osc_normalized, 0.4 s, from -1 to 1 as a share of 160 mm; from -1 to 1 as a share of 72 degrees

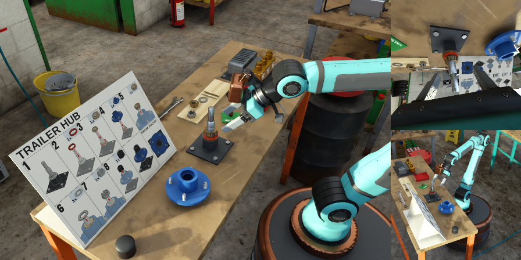R 339 307 1001, 50 51 -70, -71 70 0, 78. Base. Camera -230 868 1644, 60 -46 -65, -61 -79 -1

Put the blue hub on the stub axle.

[-0.200, 0.461, 0.006, -0.028, 0.030, 0.002, -0.41, 0.000, 0.000, 0.000]
